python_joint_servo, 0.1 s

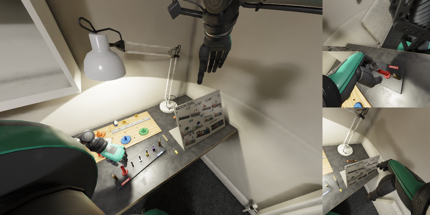R joints 119 9 -88 83 -100 89 -106, 489 85 524, 0 0 -100, 100 0 0, 96, tips 15 -12 123, 21 106 124, 4 106 125, -13 107 122, -28 104 102. L joints -47 36 33 119 86 -75 -82, 209 349 105, 1 -3 -100, -36 93 -3, 16, tips 15 -25 125, 15 -68 125, 6 -44 73, -10 -41 66, -21 -39 59. Torso joints 341. Base. Camera 94 41 671, 69 38 -62, 47 -88 -2
right.servo_j([2.072, 0.152, -1.534, 1.445, -1.751, 1.558, -1.852])
right.gripper.move(0.096)
right.move_thumb(0.015, -0.012, 0.123)
right.move_index(0.021, 0.106, 0.124)
right.move_middle(0.004, 0.106, 0.125)
right.move_ring(-0.013, 0.107, 0.122)
right.move_little(-0.028, 0.104, 0.102)
left.servo_j([-0.821, 0.622, 0.568, 2.081, 1.497, -1.311, -1.432])
left.gripper.move(0.016)
left.move_thumb(0.015, -0.025, 0.125)
left.move_index(0.015, -0.068, 0.125)
left.move_middle(0.006, -0.044, 0.073)
left.move_ring(-0.010, -0.041, 0.066)
left.move_little(-0.021, -0.039, 0.059)
torso.move(0.341)
base.move(0.000, 0.000, 0.000)

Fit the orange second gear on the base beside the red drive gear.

right.servo_j([2.072, 0.151, -1.535, 1.443, -1.751, 1.558, -1.852])
left.servo_j([-0.809, 0.626, 0.651, 2.050, 1.536, -1.333, -1.369])
left.gripper.move(0.015)
left.move_index(0.015, -0.067, 0.125)
